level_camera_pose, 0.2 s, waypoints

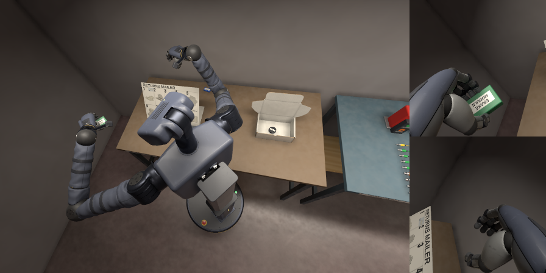R -251 723 852, -30 92 26, -67 -40 63, 47, tips 15 16 124, 21 78 125, 4 78 125, -13 79 122, -27 81 109. L -642 770 502, -21 91 35, 46 41 -79, 40, tips 15 -20 124, 21 -76 125, 4 -74 125, -12 -71 122, -28 -71 109. Base. Camera 2022, -9 89 45, 99 10 0
R437681463470592526433460563047t500500500i500500500m500500500r500500500l500500500 L339693376479591535546541421040t500500500i500500500m500500500r500500500l500500500 B500500500

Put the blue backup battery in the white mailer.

R451687470473593525443463573050t500498500i500502500m500501500r500502500l500502500 L340692376479591535546541421025t502473492i500519496m500507498r500503499 B500500499
